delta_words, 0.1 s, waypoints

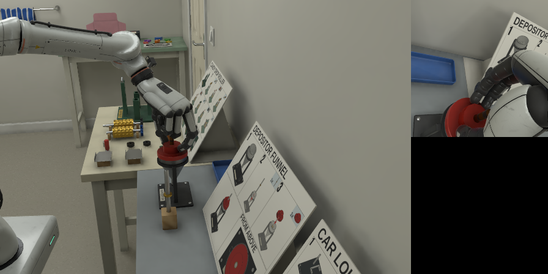R -101 496 1116, -3 100 0, 91 2 -42, 42, tips 32 33 176, 33 95 177, 9 96 176, -14 58 87, -30 57 79. Base. Camera 675, -1 40 92, 100 2 0

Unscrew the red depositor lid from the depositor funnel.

R up 2 near 4 ccw 26 tipright 1 close 16t491514497i499499500m500497500r500500499l500500500 B500500500
